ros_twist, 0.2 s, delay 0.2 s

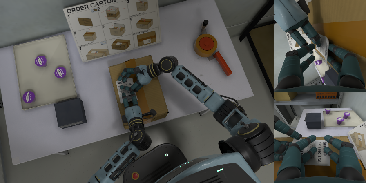R 518 -66 153, 27 83 -50, 95 -31 0, 20, tips 18 -18 131, 19 18 131, -19 18 131, -19 -18 131. L 449 -49 157, 83 -27 -50, -47 15 -87, 30, tips 18 26 130, 19 -21 131, -19 -22 131, -19 25 130. Base. Camera 207 61 1250, 22 -14 -97, -54 -84 0

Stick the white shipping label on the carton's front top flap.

right_twist: {linear: {x: 0.000, y: 0.000, z: 0.000}, angular: {x: 0.00, y: 0.00, z: 0.00}}
right_gripper: {position: 0.021}
right_thumb: {thumb_x: 0.000, thumb_y: 0.000, thumb_z: 0.000}
right_index: {index_x: 0.000, index_y: 0.000, index_z: 0.000}
right_middle: {middle_x: 0.000, middle_y: 0.000, middle_z: 0.000}
right_ring: {ring_x: 0.000, ring_y: 0.000, ring_z: 0.000}
left_twist: {linear: {x: 0.000, y: 0.000, z: 0.000}, angular: {x: 0.00, y: 0.00, z: 0.00}}
left_gripper: {position: 0.000}
left_thumb: {thumb_x: 0.000, thumb_y: -0.102, thumb_z: -0.040}
left_index: {index_x: 0.000, index_y: 0.129, index_z: -0.076}
left_middle: {middle_x: 0.000, middle_y: 0.129, middle_z: -0.076}
left_ring: {ring_x: 0.000, ring_y: -0.133, ring_z: -0.072}
cmd_vel: {linear: {x: 0.000, y: 0.000}, angular: {z: 0.00}}
